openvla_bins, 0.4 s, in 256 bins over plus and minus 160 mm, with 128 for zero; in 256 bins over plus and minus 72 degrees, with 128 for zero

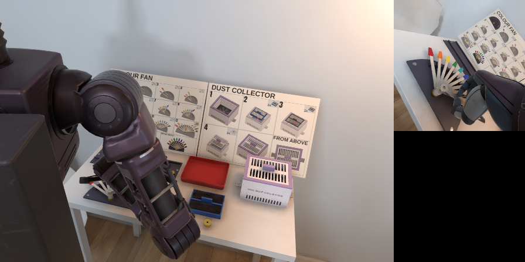R -243 190 934, 4 84 55, -6 -54 84, 0, tips 15 29 91, 16 45 92, 5 36 55, -8 33 50, -17 32 45. Base. Camera 722, 5 -84 -55

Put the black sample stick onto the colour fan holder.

128 129 129 128 128 128 1 128 128 128 128 128 128 128 128 128 128 128 128 128 128 128 128 128 128
